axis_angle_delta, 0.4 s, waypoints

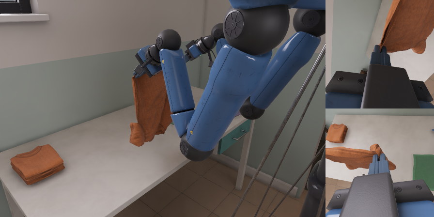R 551 -148 1243, 73 23 -64, 30 -95 0, 3. L 554 90 1242, 78 -12 -62, -63 -17 -76, 3. Base. Camera -114 674 1484, 62 -67 -40, -73 -68 2

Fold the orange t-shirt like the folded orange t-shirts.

right position: 0.0 0.0 0.0; rotation: -0.54 -0.50 -0.67 0.1; gripper: 0.0
left position: 0.0 0.0 0.0; gripper: 0.0
base: 2.8 2.9 -5.7
